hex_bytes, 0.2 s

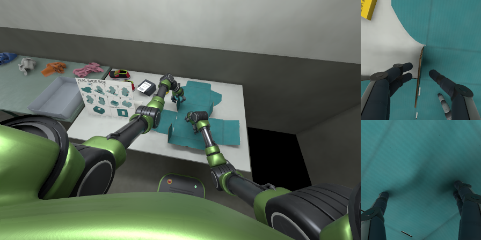R 84 852 444, 0 100 0, 55 0 -83, 126, tips 0 -75 145, 12 74 146, -12 74 147. L -16 785 638, 2 100 8, 98 0 -19, 33, tips 0 25 146, 12 -25 147, -12 -25 147. Base. Camera 1648, 0 86 50, 100 0 0

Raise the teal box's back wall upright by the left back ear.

800800800800800800127800800800800800800800800800800800800800800800D14800800800800800800800800800800800800
